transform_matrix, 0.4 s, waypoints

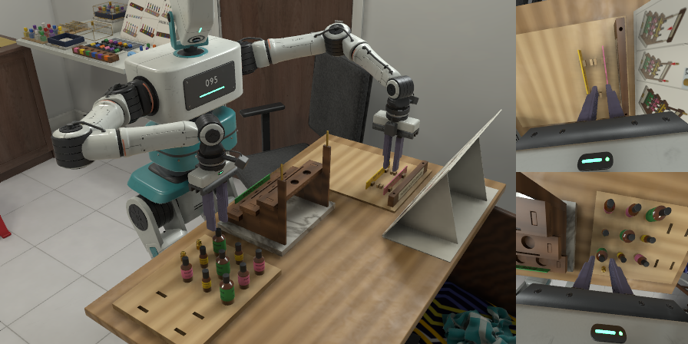R 399 -248 120, 0 0 -100, 8 -100 0, 34. L 562 348 76, -1 0 -100, 100 8 -1, 20. Base. Camera 1242 -1005 922, -58 64 -51, 75 66 -3
right matrix: 0.997 0.080 0.000 0.399 0.080 -0.997 0.001 -0.248 0.000 -0.001 -1.000 0.120; gripper: 0.034
left matrix: -0.083 0.996 -0.009 0.562 0.997 0.083 -0.002 0.348 -0.002 -0.009 -1.000 0.076; gripper: 0.020
base: 0.000 0.000 0.000

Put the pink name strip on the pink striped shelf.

right matrix: 0.997 0.080 0.000 0.399 0.080 -0.997 0.001 -0.247 0.000 -0.001 -1.000 0.121
left matrix: -0.081 0.997 0.001 0.577 0.997 0.081 0.008 0.364 0.008 0.002 -1.000 0.060
